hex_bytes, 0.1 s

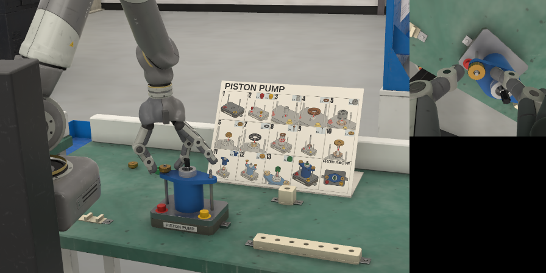R -123 594 1604, 1 100 0, 97 -1 23, 42, tips 0 -34 176, 30 118 163, 0 31 178, -30 116 164. Base. Camera 745, -1 31 95, 100 4 0

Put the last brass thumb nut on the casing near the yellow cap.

800800800800800800B8680080080080080080080080080080080E7F0800800800
